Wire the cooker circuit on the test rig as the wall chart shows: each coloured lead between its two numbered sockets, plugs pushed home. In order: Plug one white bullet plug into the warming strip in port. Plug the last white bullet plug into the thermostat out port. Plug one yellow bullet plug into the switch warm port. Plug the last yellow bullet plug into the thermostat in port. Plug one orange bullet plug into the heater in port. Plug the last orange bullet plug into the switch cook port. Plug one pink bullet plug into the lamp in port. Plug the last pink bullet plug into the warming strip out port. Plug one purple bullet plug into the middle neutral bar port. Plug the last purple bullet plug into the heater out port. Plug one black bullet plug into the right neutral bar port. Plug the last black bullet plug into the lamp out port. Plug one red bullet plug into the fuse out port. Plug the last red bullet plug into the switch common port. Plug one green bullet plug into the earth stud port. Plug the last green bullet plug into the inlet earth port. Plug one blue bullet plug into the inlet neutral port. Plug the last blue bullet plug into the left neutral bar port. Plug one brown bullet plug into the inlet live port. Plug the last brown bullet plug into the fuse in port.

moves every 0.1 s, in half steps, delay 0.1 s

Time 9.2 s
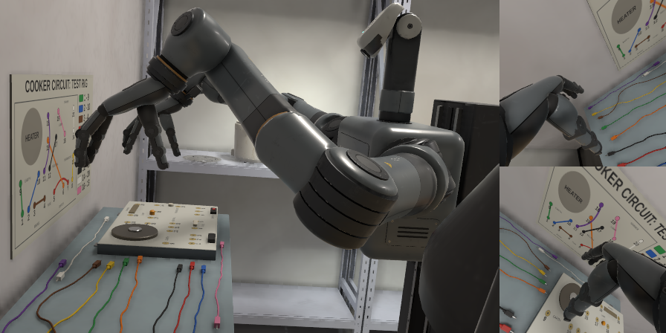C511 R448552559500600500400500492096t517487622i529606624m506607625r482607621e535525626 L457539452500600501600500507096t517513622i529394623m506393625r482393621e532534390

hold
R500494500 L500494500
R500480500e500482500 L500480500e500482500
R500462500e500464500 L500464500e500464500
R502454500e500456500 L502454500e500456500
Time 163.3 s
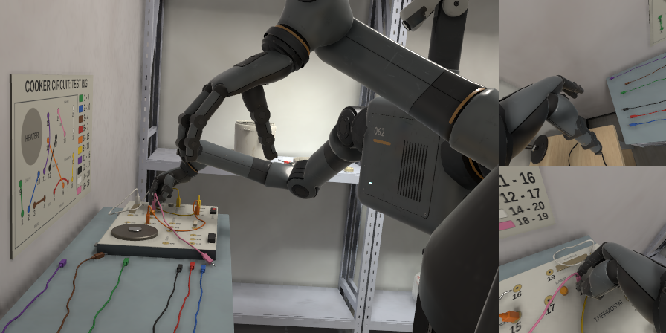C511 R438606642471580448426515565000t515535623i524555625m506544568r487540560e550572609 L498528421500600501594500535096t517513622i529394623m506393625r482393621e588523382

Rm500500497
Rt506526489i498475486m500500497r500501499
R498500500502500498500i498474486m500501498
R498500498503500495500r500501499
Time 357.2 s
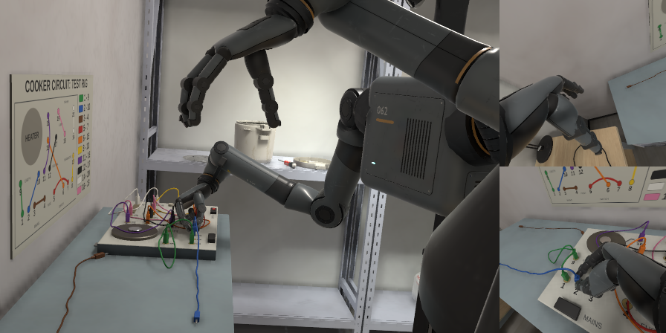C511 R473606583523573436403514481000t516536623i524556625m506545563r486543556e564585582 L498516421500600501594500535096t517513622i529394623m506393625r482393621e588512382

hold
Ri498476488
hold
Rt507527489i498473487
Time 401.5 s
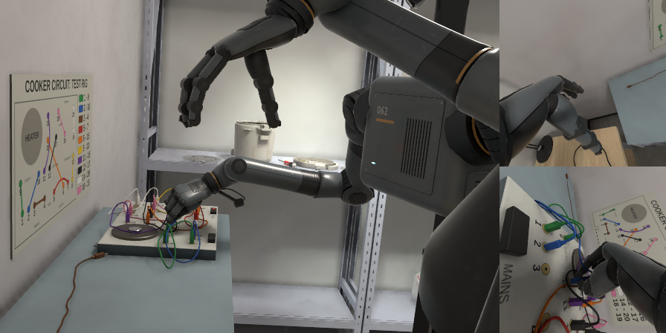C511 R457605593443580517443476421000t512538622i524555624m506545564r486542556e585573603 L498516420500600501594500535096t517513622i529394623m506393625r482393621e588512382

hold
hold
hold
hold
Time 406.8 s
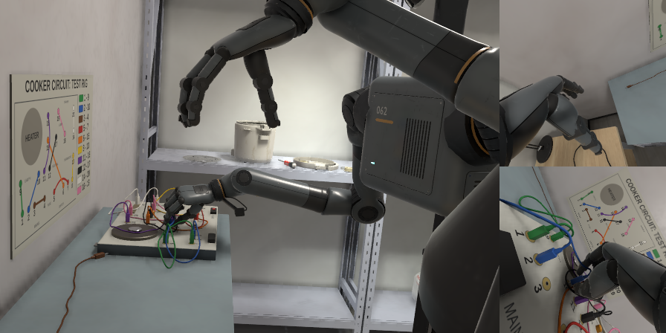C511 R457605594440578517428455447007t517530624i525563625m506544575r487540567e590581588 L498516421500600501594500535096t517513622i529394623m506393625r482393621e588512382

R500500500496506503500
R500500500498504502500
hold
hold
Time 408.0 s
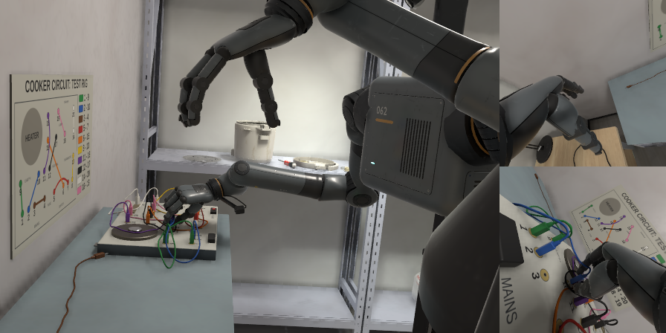C511 R457605594437578501440453435007t517530624i525563625m506544575r487540567e588574601 L498516421500600501594500535096t517513622i529394623m506393625r482393621e588512382

R498498500498492500500
hold
hold
hold
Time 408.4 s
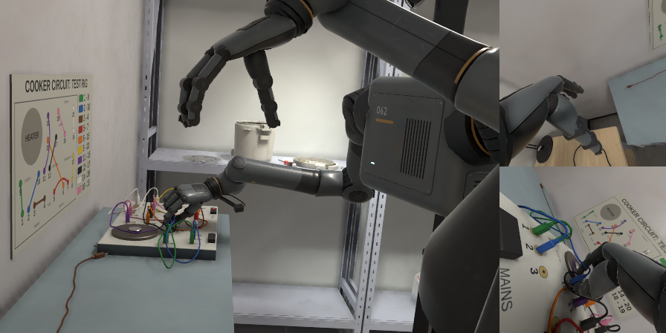C511 R456605594437578497444452432007t517530624i525563625m506544575r487540567e586572604 L498516421500600501594500535096t517513622i529394623m506393625r482393621e588512382

Rt500506500i500494500
hold
Rt500506500i500494500
Rt500502499
Rt501513496i499488496m500500498r500500499
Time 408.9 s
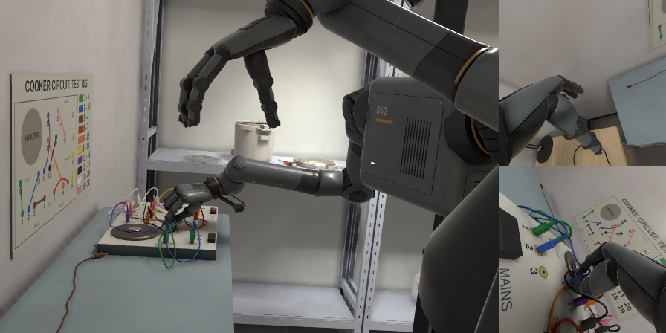C511 R456605594437578497444452432002t517533624i524558626m506544575r487540567e586572604 L498516421500600501594500535096t517513622i529394623m506393625r482393621e588512382

Rt502523492i498478490m500500497r500500497
Rt503526491i498476489m500500497
R500498498t504518494i499484493m500500497r500500497
Rt504513496i499488495m500500497r500500497
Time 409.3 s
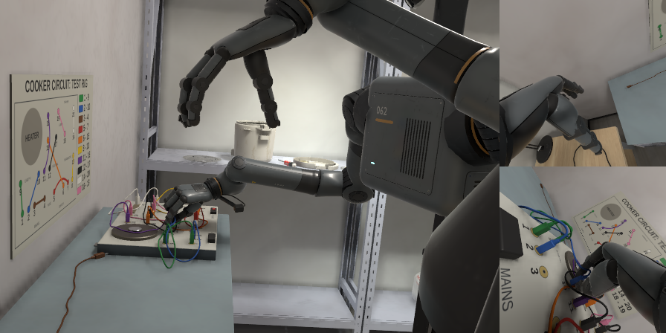C511 R456605594437578497444452432000t514536624i524555625m506544572r487540564e586572604 L498517421500600501594500535096t517513622i529394623m506393625r482393621e588512382

Rt504514496m500500497r500500497
R500498500m500500497r500500497
Rm500500497r500500497
hold
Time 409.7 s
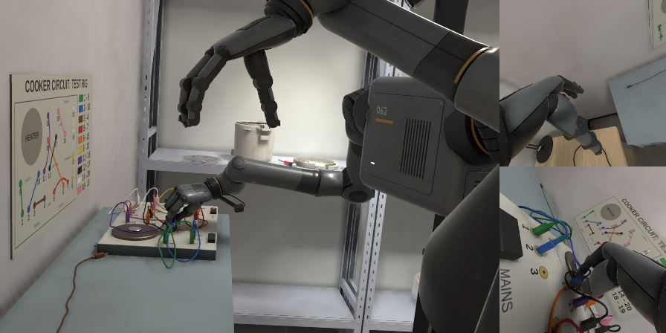C511 R456605594437578497444452432000t514535624i524555625m506544569r487541561e586572604 L498516421500600501594500535096t517513622i529394623m506393625r482393621e588512382

Rm500500497r500501498
hold
hold
Rm500501498r500501499
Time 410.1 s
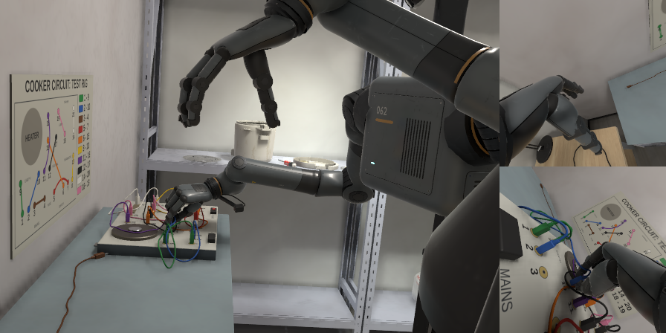C511 R456605594437578497444452432000t514535624i524555625m506544565r487541558e586572604 L498516421500600501594500535096t517513622i529394623m506393625r482393621e588512382

hold
R500496500
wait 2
R500498498
hold
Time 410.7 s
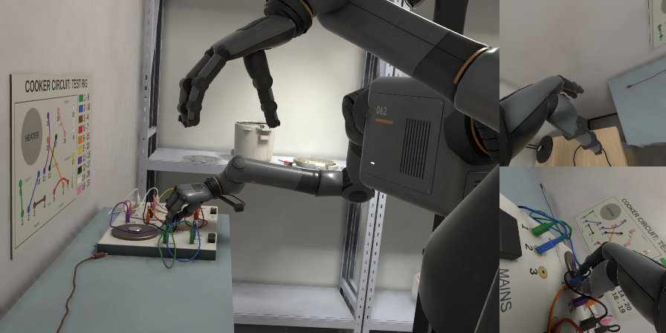C511 R456605594437578497444452432000t514535624i524555625m506545563r487542557e586572604 L498517421500600501594500535096t517513622i529394623m506393625r482393621e588512382

R502500498
R502504500
R502506500
R502508500
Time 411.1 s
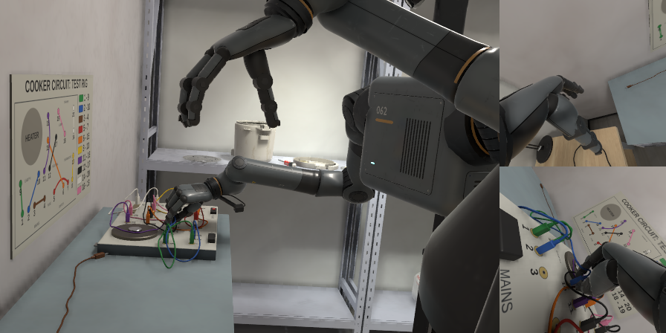C511 R456605594437578497444452432000t514535624i524555625m506545563r487542557e586572604 L498516421500600501594500535096t517513622i529394623m506393625r482393621e588512382

R502510500t505515495i499486494r500501499
R502512500t505517494i499483493
Rt505520493i498481491
Rt506521492i498478490
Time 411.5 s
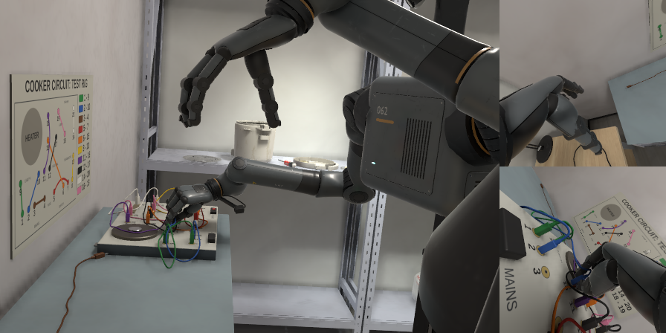C511 R457606594437577497444452432000t513537623i524556625m506545563r486543556e586572603 L498516421500600501594500535096t517513622i529394623m506393625r482393621e588512382

Rt507523491i498476488
R500508500t508525490i498474487
hold
hold
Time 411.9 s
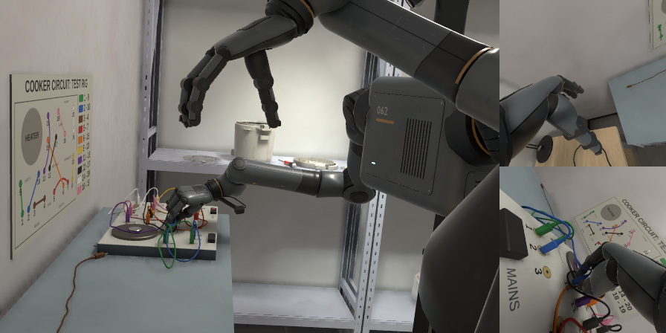C511 R457606594437577497444452432000t511538623i524555625m506545563r486543556e586572603 L498517421500600501594500535096t517513622i529394623m506393625r482393621e588512382

R502510502
R502512502
R502514502
R502516502
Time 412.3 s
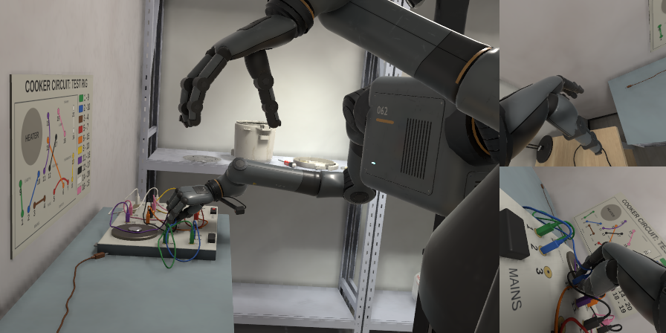C511 R457606594437577497445452432000t511539622i524555625m506545563r486543556e586572603 L498516420500600501594500535096t517513622i529394623m506393625r482393621e588512382

R503518504
R503518504
hold
hold
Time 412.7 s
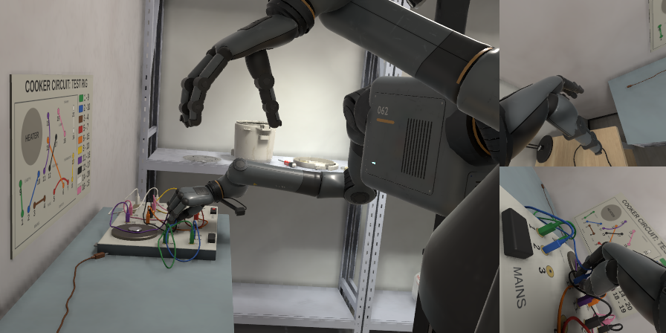C511 R457607594436577497445452432000t509541622i524555625m506545563r486543556e587572603 L498516420499600501594500535096t517513622i529394623m506393625r482393621e588512382

hold
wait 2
R503516506
R503516508
R505516509
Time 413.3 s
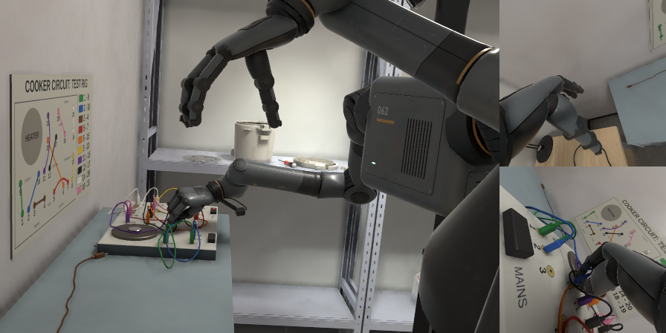C511 R457607594436577497445451432000t509541622i524555625m506545563r486543556e587572603 L498516420500600501594500535096t517513622i529394623m506393625r482393621e588512382

R506516511
R506516511
R504518512
R504520512
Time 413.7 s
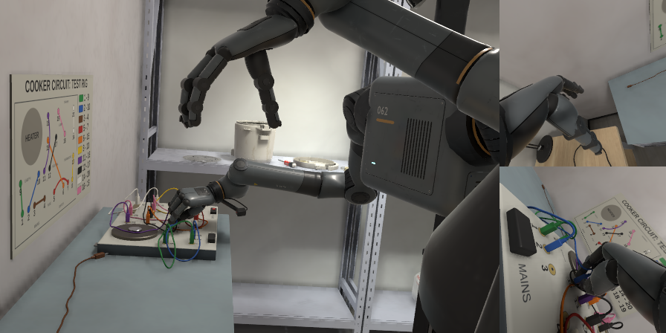C511 R458607594436577496445451432000t509542622i524556625m506545563r486543556e587572603 L498517420500600501594500535096t517513622i529394623m506393625r482393621e588512382

R506522511
R506524511
R504524512t510521491i498472486
R504524512
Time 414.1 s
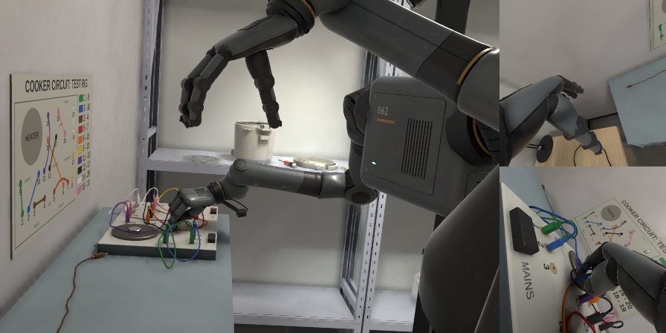C511 R458608595436577496445451432000t509543621i524557626m506545563r486543556e587572603 L498517420500600501594500535096t517513622i529394623m506393625r482393621e588512382

hold
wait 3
R504524512
hold
R504526512
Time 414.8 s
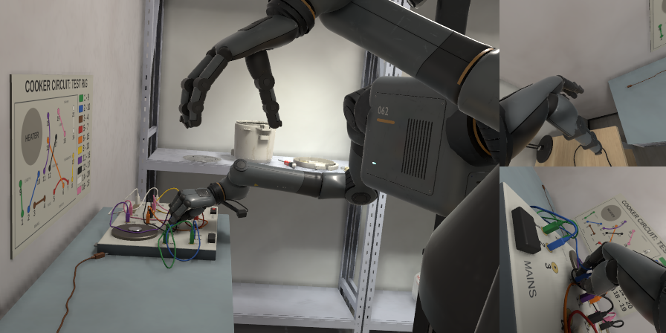C511 R458608595436577496445451432000t508544621i524557626m506545563r486543556e587573602 L498517420500600501594500535096t517513622i529394623m506393625r482393621e588512382

R502528512
R502530512
R504530512
hold
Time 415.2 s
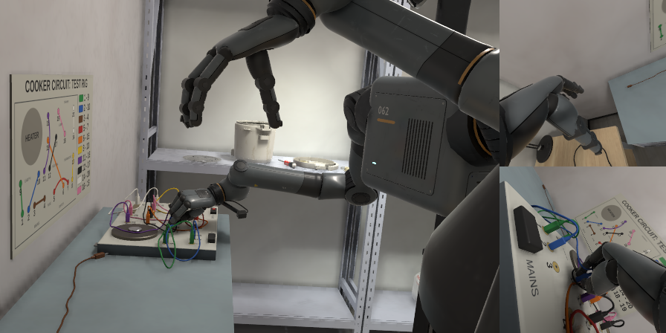C511 R459609595436577496445451432000t508545620i524558626m506545563r486543556e587573602 L499517420499600501594500535096t517513622i529394623m506393625r482393621e588512382

hold
hold
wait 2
R501518510
R499514506
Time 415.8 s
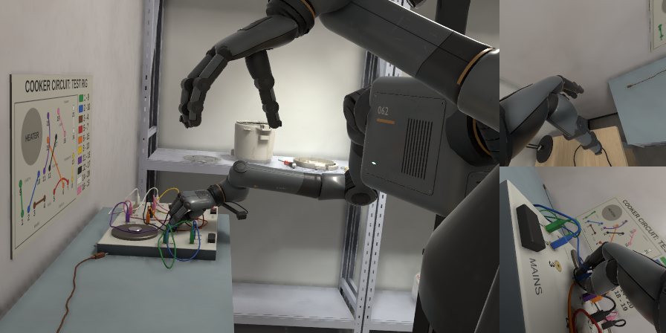C511 R458609595436577496445451432000t508545620i524558626m506545563r486543556e587573602 L498517420500600501594500535096t517513622i529394623m506393625r482393621e588512382

R496510503
R496506501
R496506503
hold
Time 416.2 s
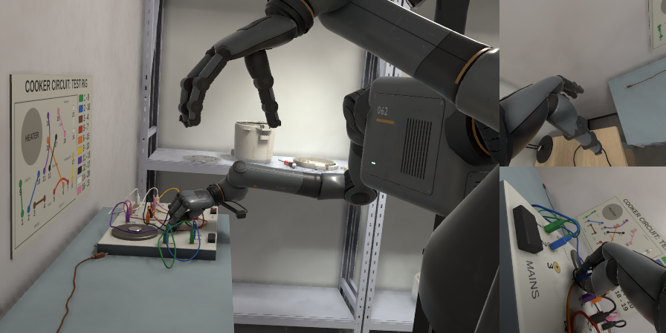C511 R458609594437577497445452432000t508544621i524556626m506545563r486543556e587573602 L498516421500600501594500535096t517513622i529394623m506393625r482393621e588512382

L498500500
hold
R498502502500500500500 B500500500
hold
hold
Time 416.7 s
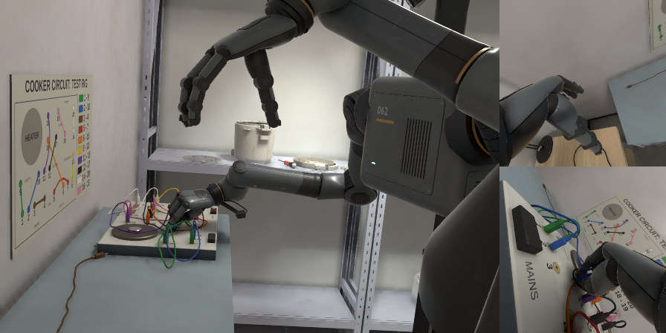C511 R458609594437577496445451432000t508543621i524556625m506545563r486543556e587573602 L498516420500600501594500535096t517513622i529394623m506393625r482393621e588512382

hold
R500500500500500500500
hold
hold
hold
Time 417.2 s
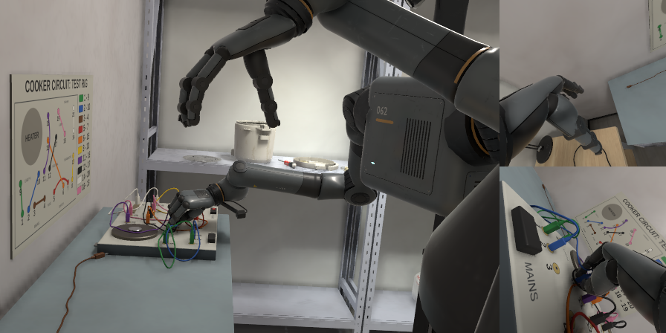C511 R458609594437577496445451433000t508543621i524555625m506545563r486543556e587573602 L498516421500600501594500535096t517513622i529394623m506393625r482393621e588512382

Rt511521491i498473486
R498502502t510518493i498477488m500500501r500499501
R499506504502500500500t507505498i499489495m500499505r500499504
R499508504t505492501i500503499m500499509r500497507
R499508504502500498500t510488503i501507500m500501508r500499506
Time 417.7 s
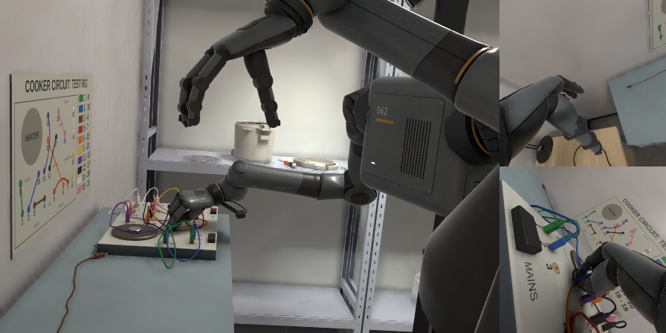C511 R458609594436577496445451432000t507542621i524556625m506544565r487542558e587573602 L498516421500600501594500535096t517513622i529394623m506393625r482393621e588512382

Rt510488503i501507500m500501508r500500506
Rt507488503i500505500m500500507r500500504
Rt508487503i500503500
Rt508486503i500500499m500500503r500499501
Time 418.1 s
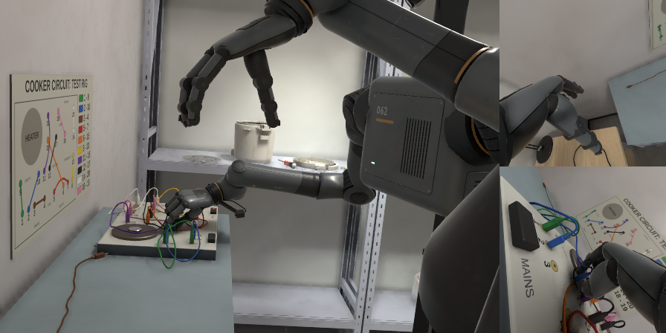C511 R457609595436577497445452432000t514537622i525563625m506544576r487541566e586573603 L498516421500600501594500535096t517513622i529394623m506393625r482393621e588512382

R504510497500500498500t508485503i500499500 L500500500
Rt508485503m500500499
R506510499t507485503m500500497
R506504499t507485503i500499500
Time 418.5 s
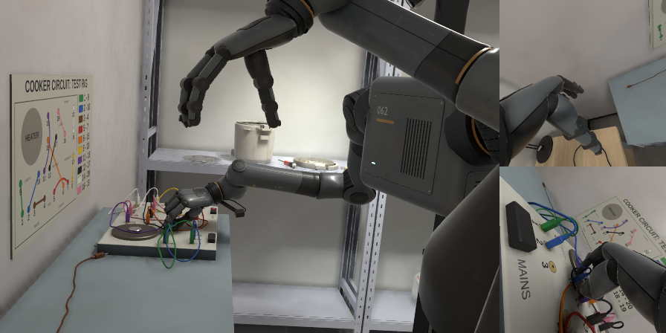C511 R457608595436577498445452432003t516534622i525563625m506544578r487540567e586573603 L498516420500600501594500535096t517513622i529394623m506393625r482393621e588512382

R504498499t506484503
R504494499
R504490499
R502488500t501491501
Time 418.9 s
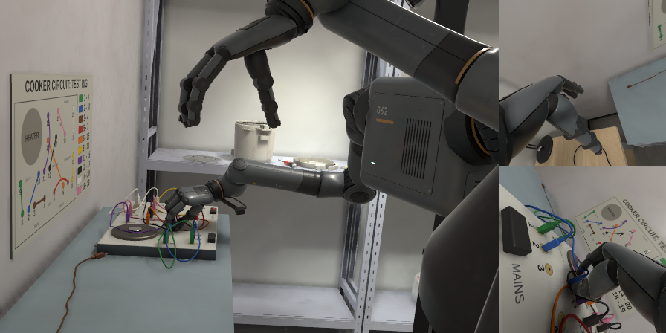C511 R457606595437577497445452432010t521527624i525563625m506544575r487540567e587572603 L498517420500600501594500535096t517513622i529394623m506393625r482393621e588512382

R500490500t500496500
R500494500t497502500
Rt496509499
Rt496510499
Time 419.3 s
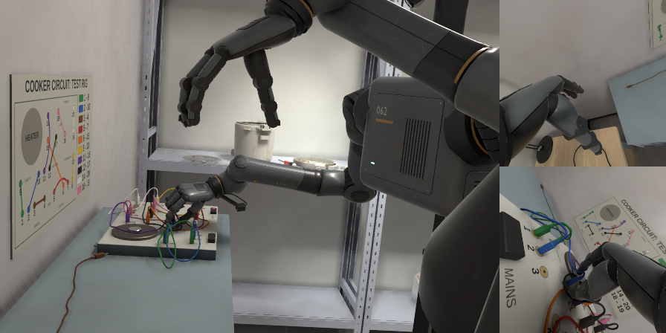C511 R458604595437578497444452432017t521520625i525563625m506544575r487540567e587571604 L498516421500600501594500535096t517513622i529394623m506393625r482393621e588512382

hold
Rt499504499
hold
hold
R502474500
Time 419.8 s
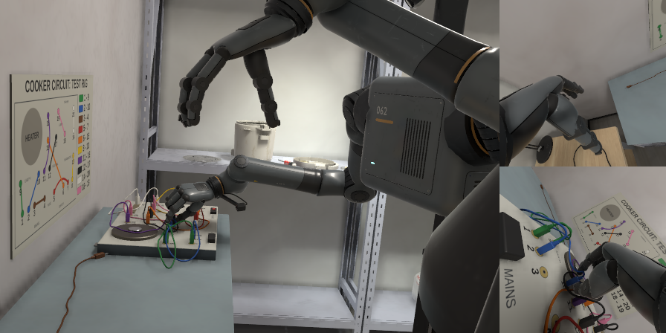C511 R458604595437578497444452432007t517530624i525563625m506544575r487540567e587571604 L498516421500600501594500535096t517513622i529394623m506393625r482393621e588512382

R506446499
R508422497
R507414495
R505424495
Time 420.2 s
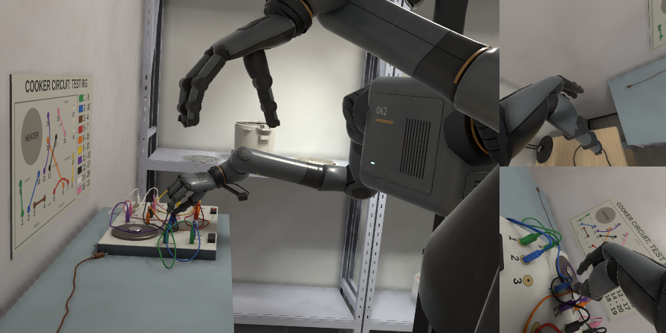C511 R459594595437578497444452432007t517530624i525563625m506544575r487540567e589569606 L498516421500600501594500535096t517513622i529394623m506393625r482393621e588512382

R504440497
R502466500
hold
hold
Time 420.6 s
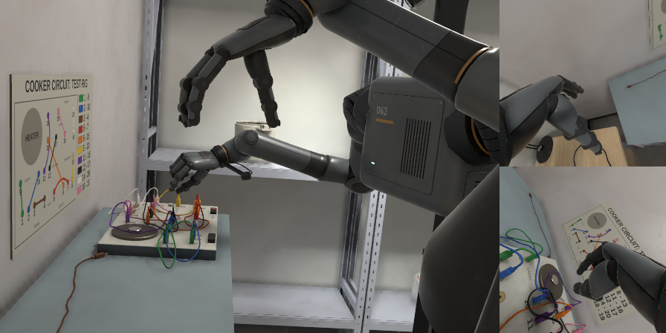C511 R460581594437578497444453432007t517530624i525563625m506544575r487540567e589566609 L498516421500600501594500535096t517513622i529394623m506393625r482393621e588512382

hold
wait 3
R500502502
hold
R500500500
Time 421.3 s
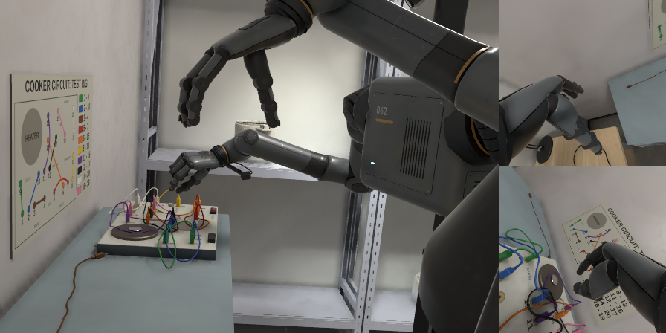C511 R460581594437578497444452432007t517530624i525563625m506544575r487540567e589566609 L498516421500600501594500535096t517513622i529394623m506393625r482393621e588512382

hold
B500500501
B504500511
B510500528
R496500497 L498502496 B515501547
B518501556
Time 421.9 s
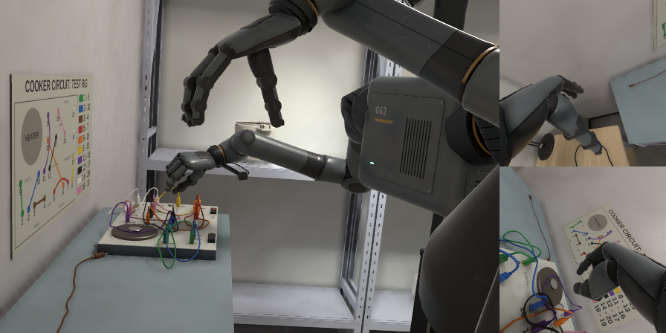C511 R456581589437577495447452430007t517530624i525563625m506544575r487540567e584566608 L500516417499600500592500538096t517513622i529394623m506393625r482393621e590512381

R498500492 L499504490 B519501555
B516501544
L504496504 B510500527
hold
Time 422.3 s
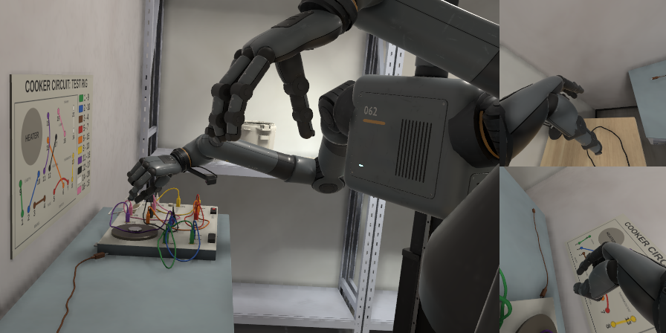C511 R437581558439578485458453422007t517530624i525563625m506544575r487540567e562566599 L509517395500600501585500552096t517513622i529394623m506393625r482393621e605512376

R503500510 L501496510
hold
hold
hold
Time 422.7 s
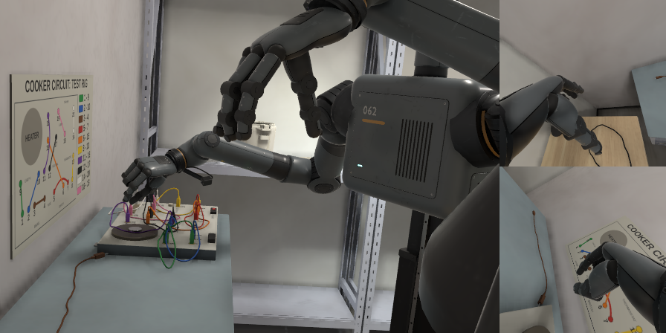C511 R437581557439578484460452422007t517530624i525563625m506544575r487540567e560566598 L510516395499600500585500553096t517513622i529394623m506393625r482393621e606512376

hold
hold
hold
hold
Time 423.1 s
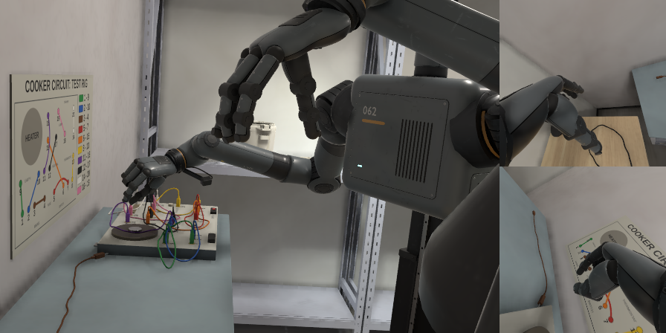C511 R436581557439578484459453422007t517530624i525563625m506544575r487540567e560566598 L510517395500600501585500553096t517513622i529394623m506393625r482393621e606512376

hold
R504476498
R504458496
R483472489502502498500
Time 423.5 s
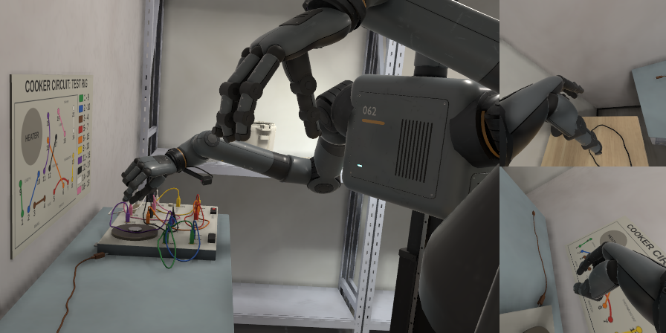C511 R437579557439578484460452422007t517530624i525563625m506544575r487540567e560565599 L510517395500600501584500554096t517513622i529394623m506393625r482393621e606512376

R457496481504508496500
R451514478511522489500e451520480
R461520481517538483500e455536461
R471518484520546479500e454544447
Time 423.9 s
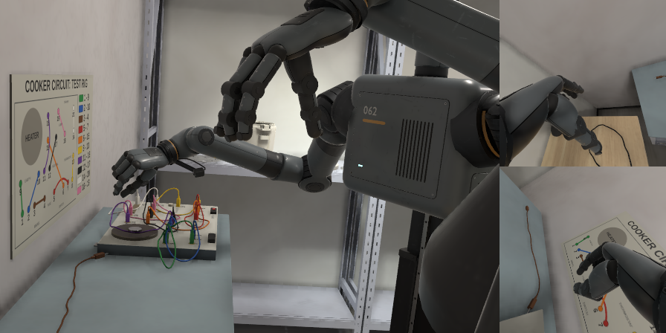C511 R430578554442581492452458423007t517530624i525563625m506544575r487540567e552566598 L510516395499600500584500554096t517513622i529394623m506393625r482393621e606512376

R477516486520548477500
R477518488516548477500
R477520490514550477500
R476522492512552479500
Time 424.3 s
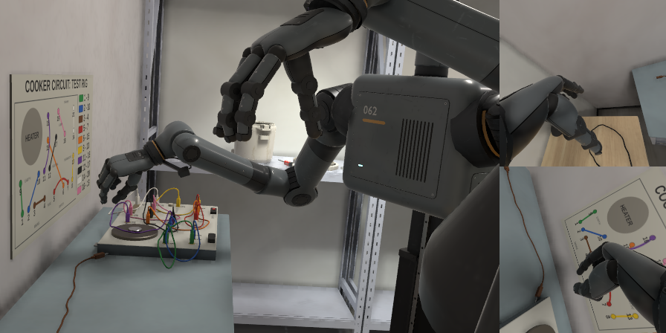C511 R425582552458589520423477441007t517530624i525563625m506544575r487540567e541574586 L510517395499600501584500554096t517513622i529394623m506393625r482393621e606512376

R478524494509552481500
R480524495505554482500
R484524495505554486500
R486526495507554490500
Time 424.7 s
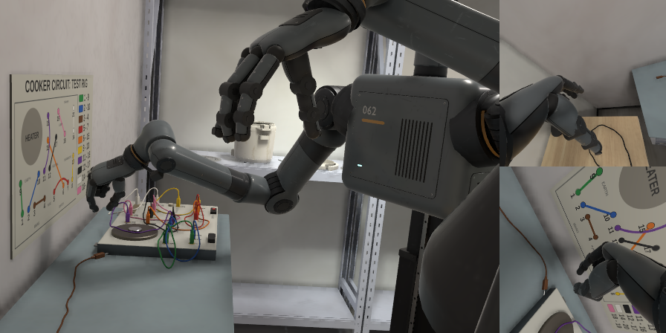C511 R421587551484591537404494474007t517530624i525563625m506544575r487540567e527576574 L510517395500600501584500554096t517513622i529394623m506393625r482393621e606512376

R486528497506556494500
R488530497510556499500
R492530497514554501500
R494532498516552503500
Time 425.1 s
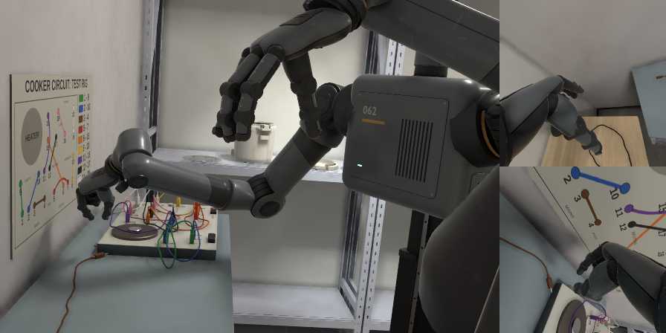C511 R418593551505590544401498515007t517530624i525563625m506544575r487540567e517576562 L510517395499600501584500554096t517513622i529394623m506393625r482393621e606512376

R494532498520552503500
R494532498522550504500
R494532500524548504500
R496536500526548500500
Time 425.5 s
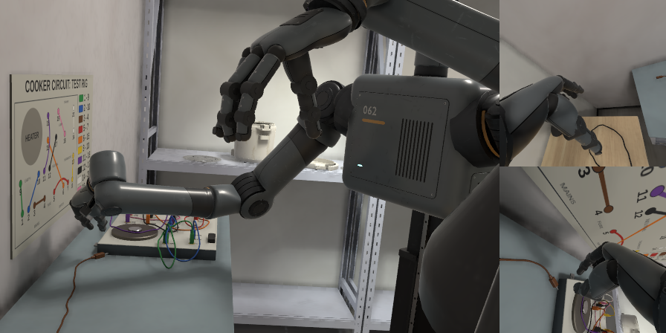C511 R418599550522583551414492551007t517530624i525563625m506544575r487540567e509573550 L510517395499600501584500554096t517513622i529394623m506393625r482393621e606512376

R498538500524546498500
R500540504518532497500
R504544506510516499500
R504532506504506500500
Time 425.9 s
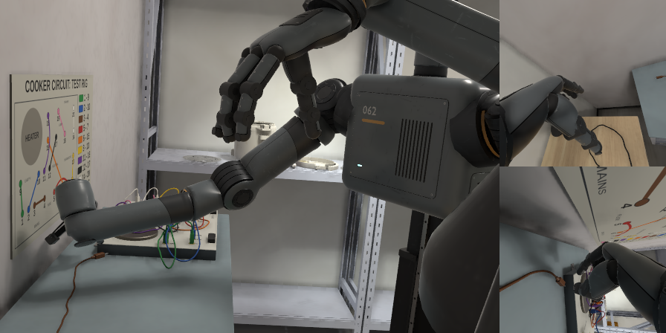C511 R417607550539574555434481573007t517530624i525563625m506544575r487540567e499564536 L510517395500600501584500554096t517513622i529394623m506393625r482393621e606512376

R502512504500502500500
R502502500
R500500500500500500500
hold
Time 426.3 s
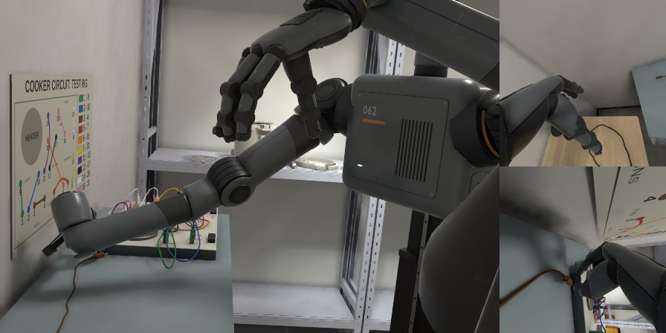C511 R418611551541573554437480575007t517530624i525563625m506544575r487540567e498562533 L510516395499600501584500554096t517513622i529394623m506393625r482393621e606512376

R500500500
hold
R500508500
R500516500
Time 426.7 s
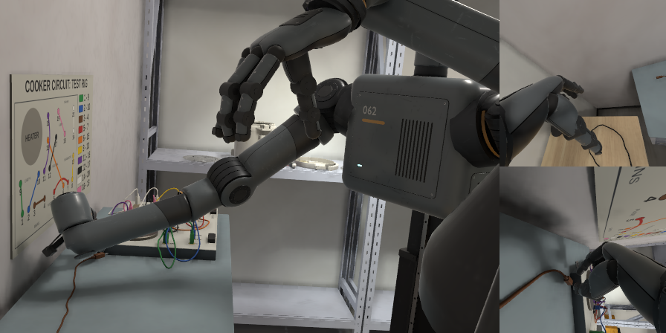C511 R418611551541573555437480575007t517530624i525563625m506544575r487540567e498562533 L510517395500600501584500554096t517513622i529394623m506393625r482393621e606512376

R500522498500498500500
R500522498
R500518500
R500512500
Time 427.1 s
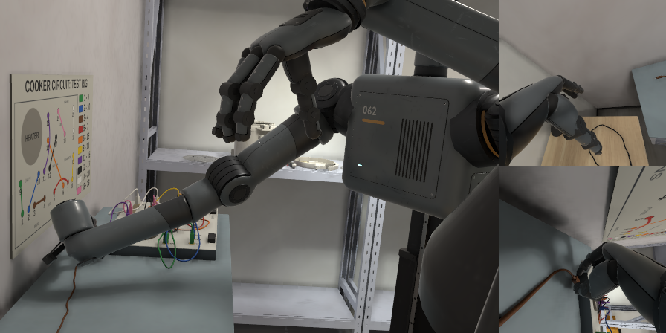C511 R418616551541573555436480574007t517530624i525563625m506544575r487540567e497561531 L510517395500600501584500554096t517513622i529394623m506393625r482393621e606512376

R500508500
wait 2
Rt502500500i500499500
Rt502503500i500495500
R500506502
